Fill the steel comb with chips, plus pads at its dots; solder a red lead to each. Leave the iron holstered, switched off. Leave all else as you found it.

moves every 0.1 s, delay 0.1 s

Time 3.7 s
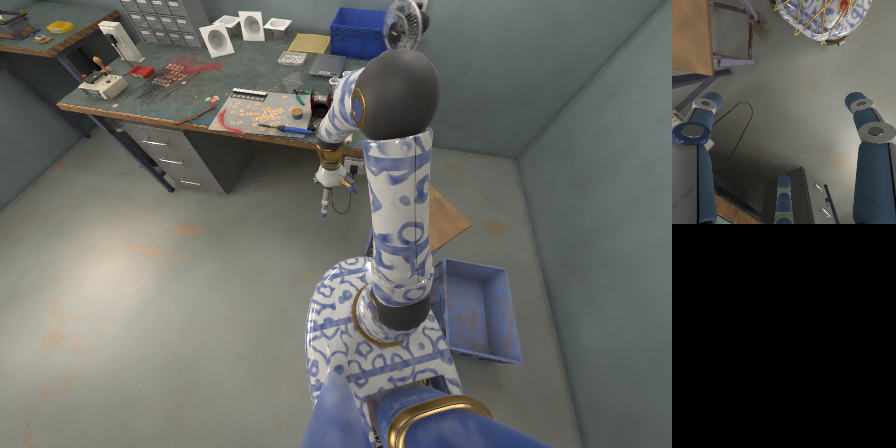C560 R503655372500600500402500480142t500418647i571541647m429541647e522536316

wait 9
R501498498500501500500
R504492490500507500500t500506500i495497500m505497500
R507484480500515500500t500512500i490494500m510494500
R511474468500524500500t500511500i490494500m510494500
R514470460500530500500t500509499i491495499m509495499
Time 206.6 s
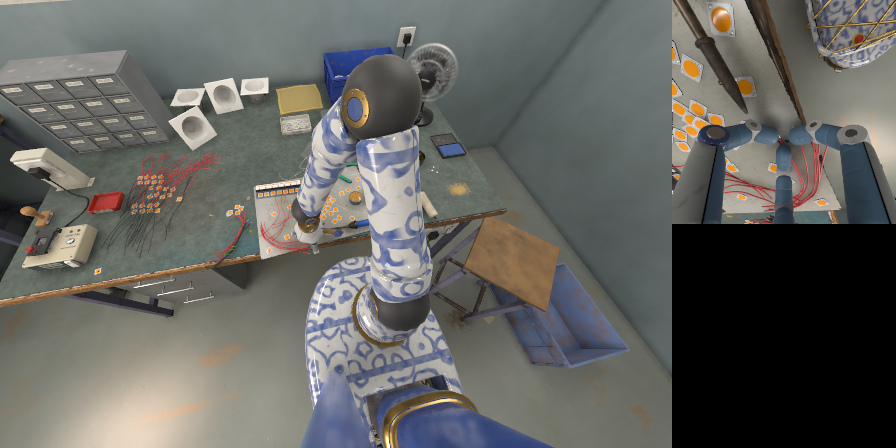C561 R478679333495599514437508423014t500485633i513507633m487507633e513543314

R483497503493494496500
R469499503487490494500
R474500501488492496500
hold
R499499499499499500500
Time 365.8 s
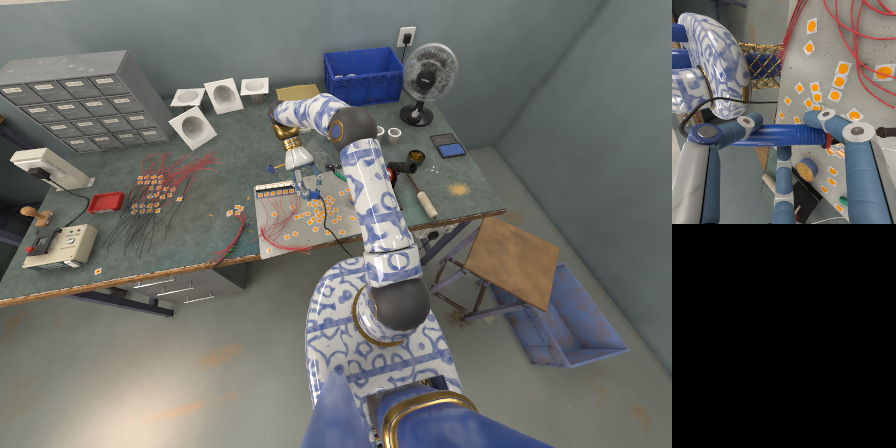C561 R479650361532571437517561577042t500464647i532515647m486508648e508577342

hold
hold
hold
hold
hold
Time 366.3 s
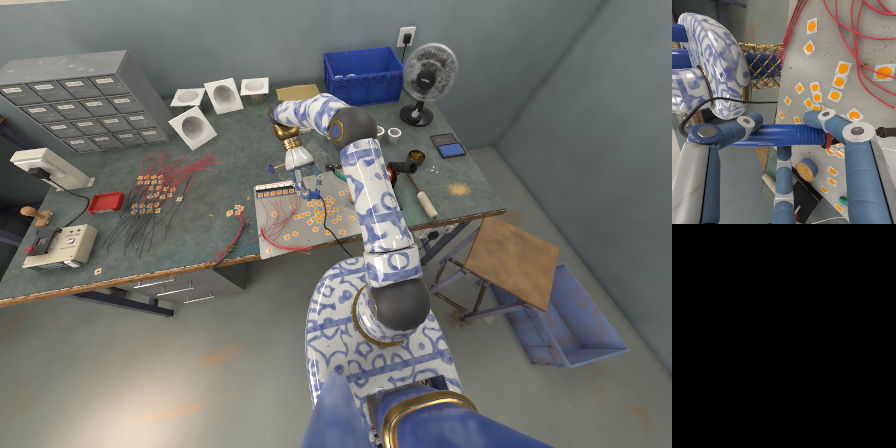C561 R479650361532571437517561577042t500464647i532515647m486508648e508577342

hold
hold
hold
hold
R500496500
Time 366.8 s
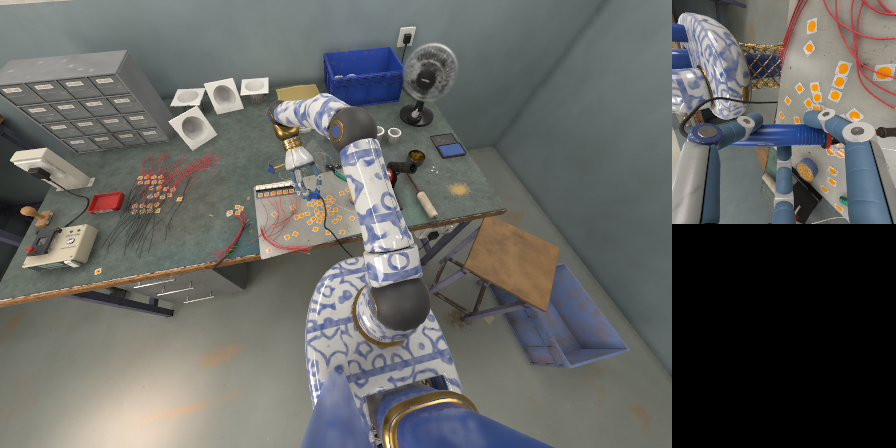C561 R479650361532571437517561577042t500464647i532515647m486508648e508577342

R499493499
R494494498
R488497498
R484500498
R485501497
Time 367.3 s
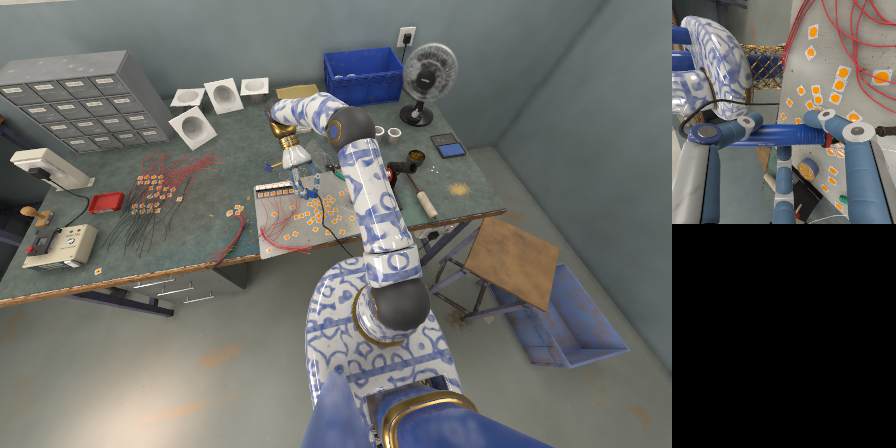C561 R477648361532571437517561577042t500464647i532515647m486508648e506577342

R491501498
hold
hold
hold
R498501499
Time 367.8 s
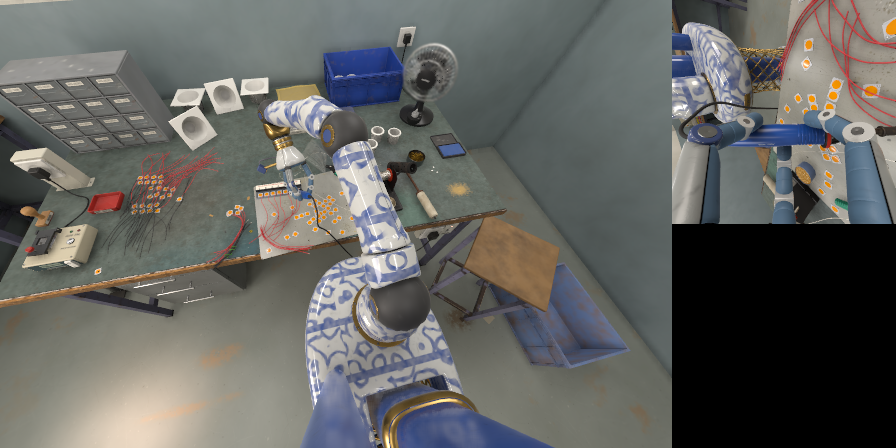C561 R473649360533571437517561577042t500464647i532515647m486508648e503578342

R497503499
R498504499
hold
hold
R500500500
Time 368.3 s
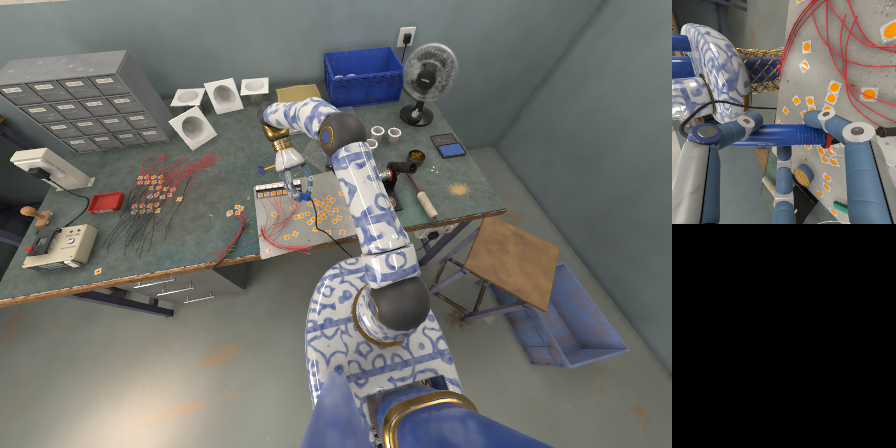C561 R472650359532571437517561577042t500464647i532515647m486508648e503579342

hold
hold
hold
hold
hold
